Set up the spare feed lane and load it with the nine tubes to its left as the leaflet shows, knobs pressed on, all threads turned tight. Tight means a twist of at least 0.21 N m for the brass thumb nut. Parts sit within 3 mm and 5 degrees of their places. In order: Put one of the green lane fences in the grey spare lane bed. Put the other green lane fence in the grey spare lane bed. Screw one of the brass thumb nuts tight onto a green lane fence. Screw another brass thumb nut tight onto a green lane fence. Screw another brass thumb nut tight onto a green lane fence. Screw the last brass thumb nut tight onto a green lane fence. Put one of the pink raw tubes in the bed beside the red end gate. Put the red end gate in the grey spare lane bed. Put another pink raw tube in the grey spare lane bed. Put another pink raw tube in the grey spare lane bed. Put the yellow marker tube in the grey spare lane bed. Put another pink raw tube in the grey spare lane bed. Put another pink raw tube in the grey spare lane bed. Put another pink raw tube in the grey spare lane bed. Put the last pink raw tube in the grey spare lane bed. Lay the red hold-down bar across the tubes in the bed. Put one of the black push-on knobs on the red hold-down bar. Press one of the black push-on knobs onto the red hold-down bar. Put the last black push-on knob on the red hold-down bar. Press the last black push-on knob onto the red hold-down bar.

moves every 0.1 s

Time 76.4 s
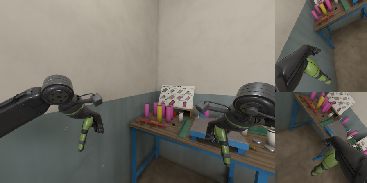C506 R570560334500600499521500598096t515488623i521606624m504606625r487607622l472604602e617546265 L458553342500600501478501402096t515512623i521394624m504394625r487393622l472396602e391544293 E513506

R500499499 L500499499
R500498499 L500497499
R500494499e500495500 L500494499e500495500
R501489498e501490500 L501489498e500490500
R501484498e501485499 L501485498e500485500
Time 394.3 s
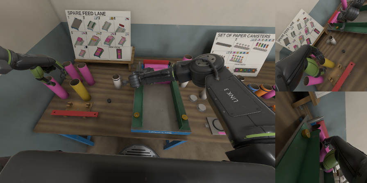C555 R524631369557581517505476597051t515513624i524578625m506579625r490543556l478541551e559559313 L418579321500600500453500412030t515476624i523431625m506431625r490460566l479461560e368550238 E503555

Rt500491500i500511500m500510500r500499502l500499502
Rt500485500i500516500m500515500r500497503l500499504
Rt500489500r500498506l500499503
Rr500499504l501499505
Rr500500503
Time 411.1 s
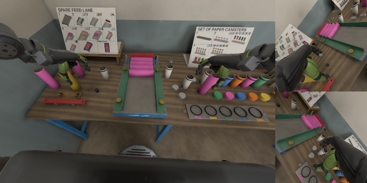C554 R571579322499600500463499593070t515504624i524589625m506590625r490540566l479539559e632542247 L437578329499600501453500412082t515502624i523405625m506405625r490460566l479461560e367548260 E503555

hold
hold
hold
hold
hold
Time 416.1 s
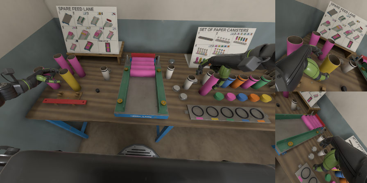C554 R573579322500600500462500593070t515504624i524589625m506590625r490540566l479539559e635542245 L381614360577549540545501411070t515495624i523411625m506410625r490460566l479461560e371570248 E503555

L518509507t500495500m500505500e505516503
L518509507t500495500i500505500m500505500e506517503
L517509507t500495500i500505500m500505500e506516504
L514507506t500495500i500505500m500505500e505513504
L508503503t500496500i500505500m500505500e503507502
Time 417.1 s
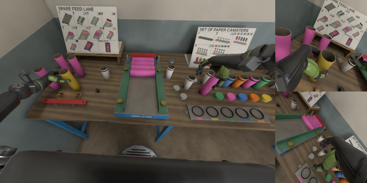C554 R573579322500600500463500593070t515504624i524589625m506590625r490540566l479539559e635542245 L389619364577549540546501411050t515487624i524422625m506421625r490460565l479461559e374579250 E503555

Lt501481497i499508499m500508498
Li499509499r500500497l501500497
L501496499t501483497i499511498m500511497r500500497l501499498
L502485499l501499498
L505473501499501501500r500500497l500500498
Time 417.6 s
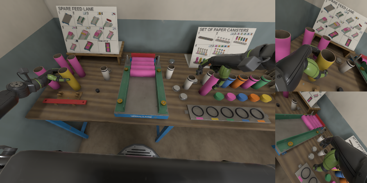C555 R573579322500600500463500593070t515504624i524589625m506590625r490540566l479539559e635542244 L389616364577549540545501411047t515485624i524423625m507422625r490460561l479460555e373577250 E503555

L516465508498503504500m499509498l500500498
L529464514496506507500i499509499r500499497l500500498
L539468517495509509500
L544474518495509511500t502482497l500499498
L547479518495509513500
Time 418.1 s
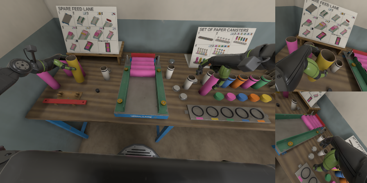C555 R573579322500600500463500593070t515504624i524589625m506590625r490540566l479539559e635542244 L408600372573564525532499405047t515485624i524423625m506422625r490459557l479459552e372568259 E503555

L549481517495509514500r499499499
L550483515495509515500
L551483512495509515500
L552484508496509515500t501482497r500498499l500499500
L553486504497508516500
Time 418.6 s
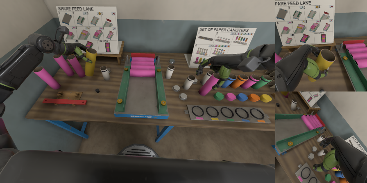C555 R573579321500600500463500593070t515504624i524589625m506590625r490540566l479539559e635542244 L432593378557582508518497402047t515485624i524423625m506422625r490458556l478459551e381570279 E503555

L553487499497507517500
L553488495497507517500
L553489492498506517500
L553491490499505517500
L554494487500505518500
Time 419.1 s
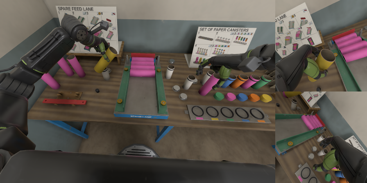C555 R573579321500600500463500593070t515504624i524589625m506590625r490540566l479539559e634542244 L460588375528596499508497400047t515485624i524423625m506422625r490457556l478458551e397568299 E503555

L554497485501504518500e540489531
L553500485503503517500e542488528
L553503486504502517500
L553507488505501517500
L552511490505500517500
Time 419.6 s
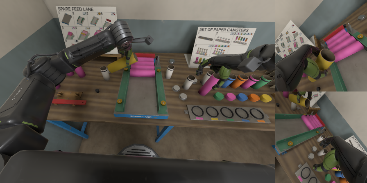C555 R573579321500600500463500593070t515504624i524589625m506590625r490540566l479539559e634542244 L488590368495600504503504400047t515485624i524423625m506422625r490457556l478458551e421563314 E503555

L551515491506500517500
L548519492507500517500e561496509
L544523493506500517500
L538526495505501517500
L530531495504502517500
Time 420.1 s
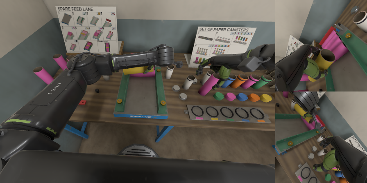C555 R572579321500600500463500593070t515504624i524589625m506590625r490540566l479539559e634542244 L514603365460590514499515401047t515485624i524423625m506422625r490457556l478458551e454562317 E503555

L521533495503502516500t500482497
L511530496501501512500
L503523497500501507500
L499512498
L498503498
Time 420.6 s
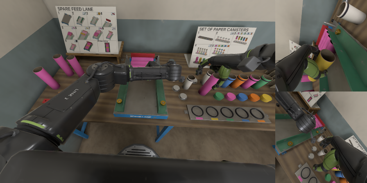C555 R572579321500600500463500593070t515504624i524589625m506590625r490540566l479539559e634542244 L518615364446583516495516401047t514485624i524423625m506422625r490457556l478458551e468568313 E503555

hold
hold
hold
hold
hold
L498499499
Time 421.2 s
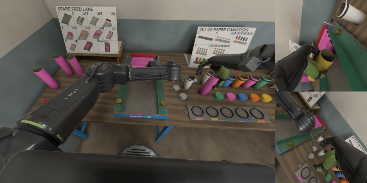C555 R572579321500600500463500593070t515504624i524589625m506590625r490540566l479539559e634542244 L518615364446583516495516401047t514485624i524423625m506422625r490457556l478458551e467568313 E503555

hold
hold
hold
L499498499502500500500
L500498498504501499500
L500498497505502498500
